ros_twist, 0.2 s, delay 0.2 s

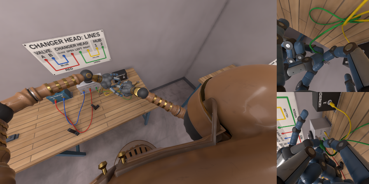R 658 -107 156, 82 43 -39, -57 56 -60, 0, tips 0 28 136, 16 0 181, 0 -25 92, -12 0 179. L 680 -112 153, 0 -70 -71, 24 69 -68, 6, tips 0 13 162, 115 0 177, -1 -12 161, -115 0 177. Base. Camera 102 -33 809, 52 -25 -81, -44 -90 0

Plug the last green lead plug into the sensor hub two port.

right_twist: {linear: {x: 0.000, y: 0.000, z: 0.000}, angular: {x: 0.00, y: 0.00, z: 0.00}}
right_gripper: {position: 0.000}
right_thumb: {thumb_x: 0.000, thumb_y: 0.000, thumb_z: 0.000}
right_index: {index_x: 0.000, index_y: 0.000, index_z: 0.000}
right_middle: {middle_x: 0.000, middle_y: 0.000, middle_z: 0.000}
right_ring: {ring_x: 0.002, ring_y: 0.000, ring_z: -0.005}
left_twist: {linear: {x: 0.000, y: 0.000, z: 0.000}, angular: {x: 0.00, y: 0.00, z: 0.00}}
left_gripper: {position: 0.003}
left_thumb: {thumb_x: 0.000, thumb_y: 0.045, thumb_z: 0.035}
left_index: {index_x: 0.000, index_y: 0.000, index_z: 0.000}
left_middle: {middle_x: -0.013, middle_y: -0.060, middle_z: 0.045}
left_ring: {ring_x: 0.000, ring_y: 0.000, ring_z: 0.000}
cmd_vel: {linear: {x: 0.000, y: 0.000}, angular: {z: 0.00}}
